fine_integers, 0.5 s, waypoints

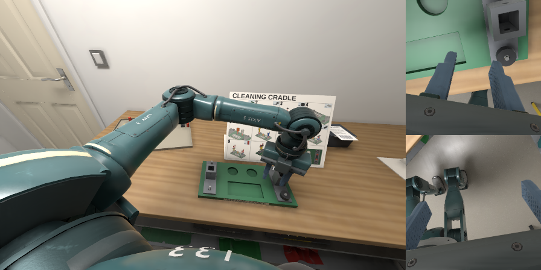R 329 -319 321, 0 0 -100, 0 -100 0, 110. L 448 3 92, 0 -1 -100, 4 -100 1, 41. Base. Head 34 37. Camera 102 48 467, 66 44 -60, 55 -83 0
32898,-31875,32147,-31408,-10,0,11000,44845,289,9152,31303,700,-73,4059,0,0,0,5855,6484

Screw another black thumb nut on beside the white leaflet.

32894,-31864,32162,-31416,-10,-4,11000,44007,20832,9799,30451,7565,-93,4278,-4,3,0,5826,6481
